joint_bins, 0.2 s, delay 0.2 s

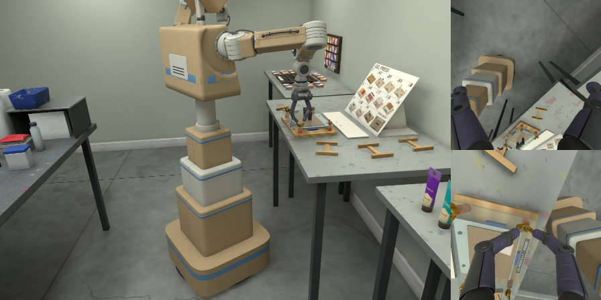R joints 103 52 -121 119 -68 -4 -9, 320 -340 912, 0 0 -100, -96 28 0, 21, tips 0 -19 146, 0 19 146. L joints 143 43 -141 90 -80 36 -47, 391 429 1130, 0 0 -100, 98 18 0, 126, tips 0 101 126, 0 -103 129. Torso joints 553. Base. Camera -727 -1415 1412, 46 79 -40, 85 -53 -6

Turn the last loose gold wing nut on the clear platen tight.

127 128 128 127 129 128 124 42 128 128 128 128 128 128 128 128 128 128 128 128 128 255 128 128 128 128 128 128 128 128 128 128
